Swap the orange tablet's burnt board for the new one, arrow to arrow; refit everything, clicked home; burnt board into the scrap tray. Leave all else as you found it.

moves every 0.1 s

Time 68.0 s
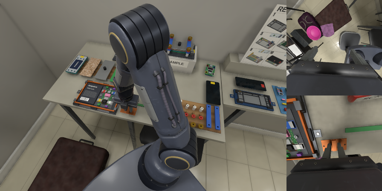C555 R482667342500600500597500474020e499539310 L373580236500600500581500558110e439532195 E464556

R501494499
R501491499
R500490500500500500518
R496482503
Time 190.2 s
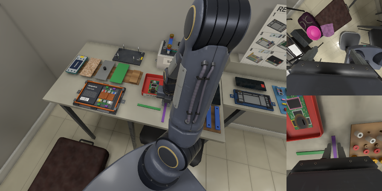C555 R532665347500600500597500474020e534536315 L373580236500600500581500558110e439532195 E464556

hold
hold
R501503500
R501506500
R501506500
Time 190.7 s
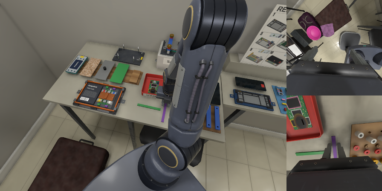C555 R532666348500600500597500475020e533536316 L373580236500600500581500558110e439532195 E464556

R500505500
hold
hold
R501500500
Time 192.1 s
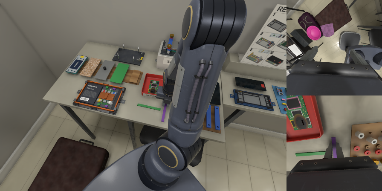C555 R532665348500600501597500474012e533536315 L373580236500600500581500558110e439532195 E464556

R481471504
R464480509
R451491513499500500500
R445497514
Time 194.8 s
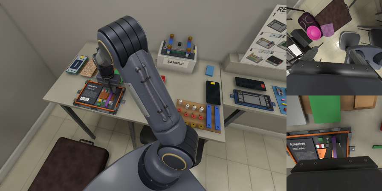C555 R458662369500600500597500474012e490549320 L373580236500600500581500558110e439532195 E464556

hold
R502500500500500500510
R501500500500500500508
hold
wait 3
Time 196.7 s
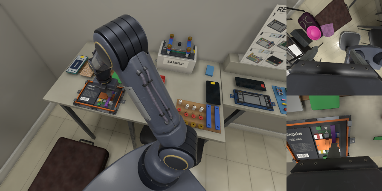C555 R456660360500600500597500474000e489546315 L373580236500600500581500558110e439532195 E464556

R501500500
hold
hold
R501501499
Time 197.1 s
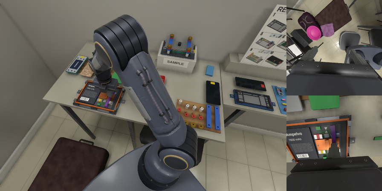C555 R456660360500600500597500474000e489546315 L373580236500600500581500558110e439532195 E464556

R501503500
R501506500
R501508500
R501510499
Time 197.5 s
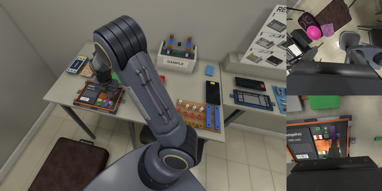C555 R456661361500600500597500474000e489547317 L373580236500600500581500558110e439532196 E464556

R501512499
R501512499
R501513499
hold
R501514499
hold
hold
R501515499
hold
R501516499
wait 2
R501510499
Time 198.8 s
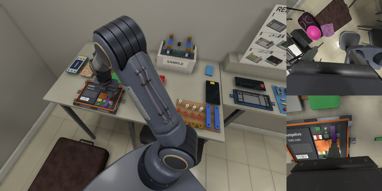C555 R456661361500600500597500474000e488547317 L373580236500600500581500558110e439532196 E464556

R501504499
R501500499
R501496499
R501495499
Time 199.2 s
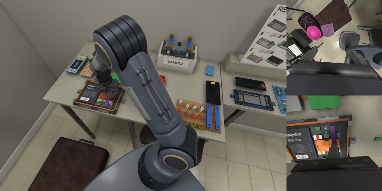C555 R456661360500600500597500474000e489547316 L373580236500600500581500558110e439532195 E464556

hold
hold
hold
R509494498500497500519
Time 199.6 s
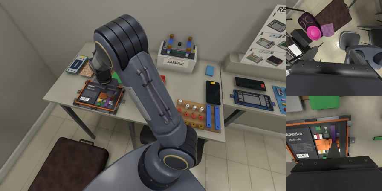C555 R456660360500600500597500474000e489546315 L373580236500600500581500558110e439532195 E464556

R517489495500491500500
R524490494500480501500
R527495493500469501500
R532499492500464500500
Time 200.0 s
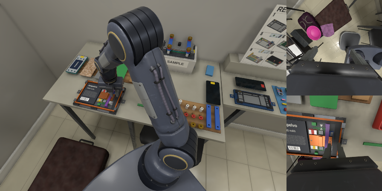C555 R465657358499600500600501500019e499542316 L373580236500600500581500558110e439532195 E464556

R536499491500461500500
R539499490500462500500
R540500490501462500500
R540500490501462500500
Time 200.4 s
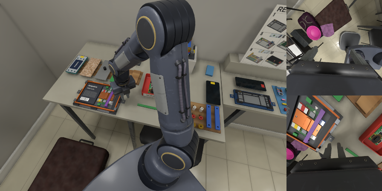C555 R480657354499600500586501552019e513538317 L373580236500600500581500558110e439532195 E464556

R538500490500462499500
R537500491500462499500
R535501491500463500500
R530506492500469500500
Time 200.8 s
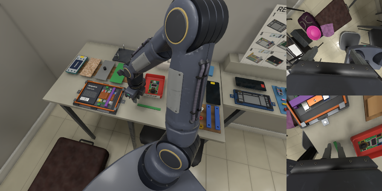C555 R493657351500600500553500585019e527536316 L373580236500600500581500558110e439532195 E464556

R525512493500475500500
R516519495500486499500
R508520497
R503514499
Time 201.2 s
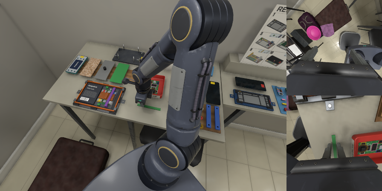C555 R501664348500600500526500597019e528538319 L373580236500600500581500558110e439532195 E464556

R502505499500500500500
hold
hold
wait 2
R500500500
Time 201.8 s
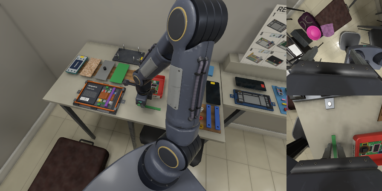C555 R502665348500600500526500597019e527538320 L373580236500600500581500558110e439532195 E464556

R499500500
hold
hold
hold
R501503499
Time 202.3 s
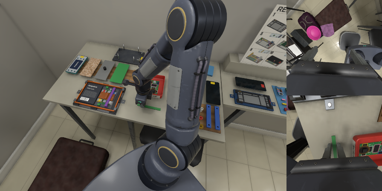C555 R501665348500600500526500597019e527538320 L373580236500600500581500558110e439532195 E464556

R501506499
R501507499
R500505500
R500503500
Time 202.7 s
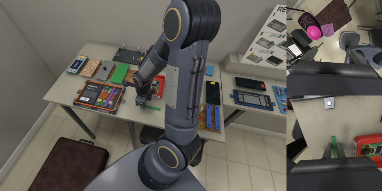C555 R501668348500600500526500597019e525539322 L373580236500600500581500558110e439532195 E464556

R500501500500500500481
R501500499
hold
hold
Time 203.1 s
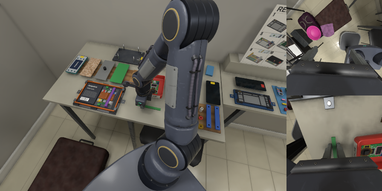C555 R501668348500600500526500597013e525540322 L373580236500600500581500558110e439532195 E464556

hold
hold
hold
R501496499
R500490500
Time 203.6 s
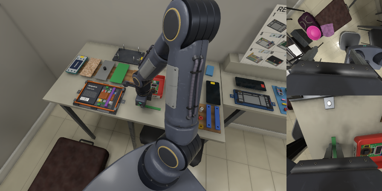C555 R501667348500600500526500597012e525539322 L373580236500600500581500558110e439532195 E464556

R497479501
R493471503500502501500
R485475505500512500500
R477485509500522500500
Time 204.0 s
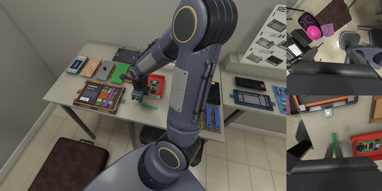C555 R496658350500600500536500593002e529536316 L373580236500600500581500558110e439532195 E464556

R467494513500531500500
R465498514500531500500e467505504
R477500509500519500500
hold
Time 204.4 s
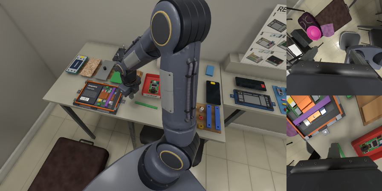C555 R486657355500600500565500576000e519537318 L373580236500600500581500558110e439532195 E464556

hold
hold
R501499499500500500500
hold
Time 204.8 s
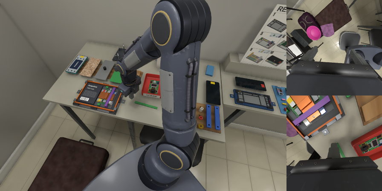C555 R486657355500600500565500576000e519537318 L373580236500600500581500558110e439532195 E464556

hold
R512500497500489500519
R523501494500478500500
R528505493500473500500
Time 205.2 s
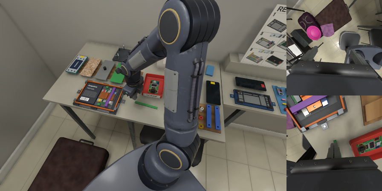C555 R490657354500600500553500585000e523537317 L373580236500600500581500558110e439532195 E464556

R524510494501475501500
R517516496501484500500
R509517497
R504512498
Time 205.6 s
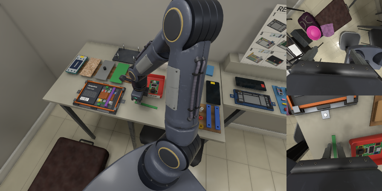C555 R497663352500600500532500595019e525538320 L373580236500600500581500558110e439532195 E464556

hold
hold
hold
R500505500
R500510500
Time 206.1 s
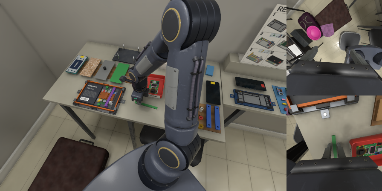C555 R497664352500600501532499595019e524539321 L373580236500600500581500558110e439532195 E464556

R500510499499500500500
R501506499
R501503500
R501502499500500501481
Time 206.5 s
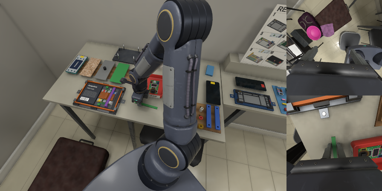C555 R497668352500600500532500595019e522540324 L373580236500600500581500558110e439532195 E464556

hold
hold
hold
hold
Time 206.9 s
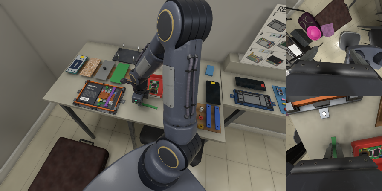C555 R497668352499600499532501595012e522540324 L373580236500600500581500558110e439532195 E464556

hold
R501499500
R501495500
R500490500
R497480500
R494472502501502500500
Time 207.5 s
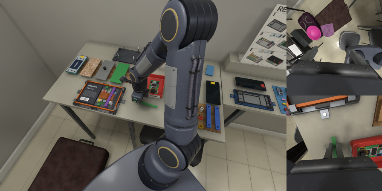C555 R497664352499600499532501595012e525539321 L373580236500600500581500558110e439532195 E464556

R487475505500511500500
R480484507500521500500
R469493511500530500500
R462497513500534500500
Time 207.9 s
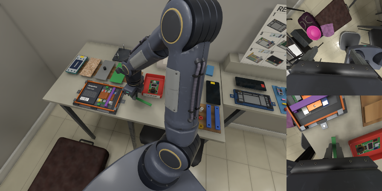C555 R489657355500600500555500583012e522537318 L373580236500600500581500558110e439532195 E464556

R458500515499536500500
R458500515500537500500
R458500516500537500500
R458499515500537501500
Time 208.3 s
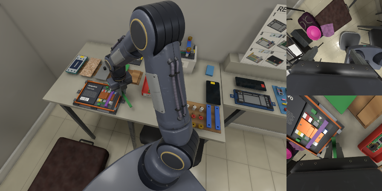C555 R474657361500600500586500550012e506542320 L373580236500600500581500558110e439532195 E464556

R458499516500538501500
R458500515501538500500
R465501513500536500500
R472501510500534500500e469516495
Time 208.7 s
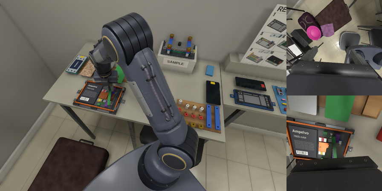C555 R455657368500600500600500494012e491548320 L373580236500600500581500558110e439532195 E464556

R479505508500522501500
R484509506
R492508504
R498503501500500500500
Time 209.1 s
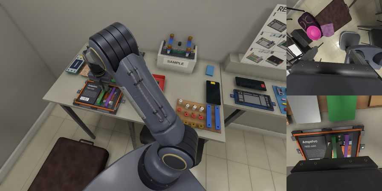C555 R448659371500600500597500475012e484553320 L373580236500600500581500558110e439532195 E464556

hold
R501499499
R501500500
R501502500
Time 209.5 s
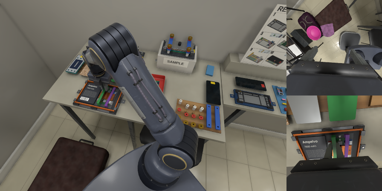C555 R448660371500600500597500475012e484553320 L373580236500600500581500558110e439532195 E464556

R501504501
R501504500
R501503500
hold
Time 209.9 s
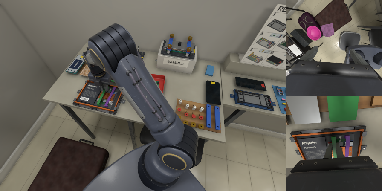C555 R448661371500600500597500475012e483554321 L373580236500600500581500558110e439532195 E464556

R501500500500501500510
R501500500500501500508
hold
hold
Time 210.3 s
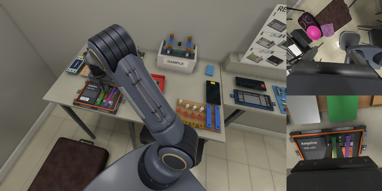C555 R448662371500600500597500474012e483554321 L373580236500600500581500558110e439532195 E464556

hold
hold
R501498499
R501496499
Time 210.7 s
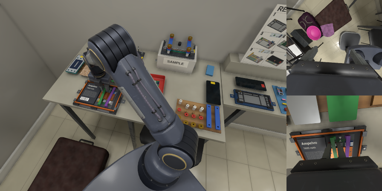C555 R448662371500600500597500474020e483554321 L373580236500600500581500558110e439532195 E464556

R501493498
R500494493
R498495487501500500480
R496498480
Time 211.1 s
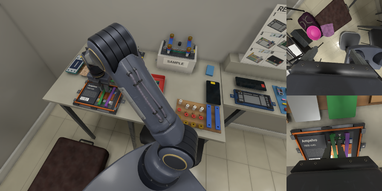C555 R447660370500600500597500474020e483552319 L373580236500600500581500558110e439532195 E464556

R495499478
R497500485
R500501494
hold
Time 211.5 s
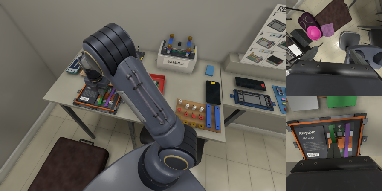C555 R445660363500600501597500474000e483551315 L373580236500600500581500558110e439532195 E464556

hold
hold
hold
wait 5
R503493508500497500519
